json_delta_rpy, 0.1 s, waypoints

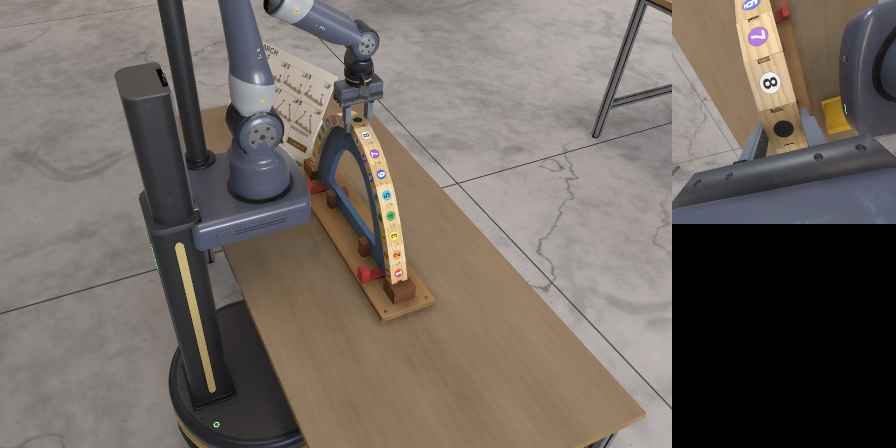R 319 2 359, 0 0 -100, -100 -2 0, 43. Base. Camera -226 -1152 1170, 29 69 -67, 92 -39 1

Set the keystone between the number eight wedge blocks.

{"arm": {"position": {"x": 0.0, "y": 0.0, "z": -4.0}, "rotation": {"roll": -0.4, "pitch": 0.2, "yaw": 0.0}, "grip": 0.31}, "base": {"forward": 0.0, "left": -1.0, "turn_left": 0.0}}
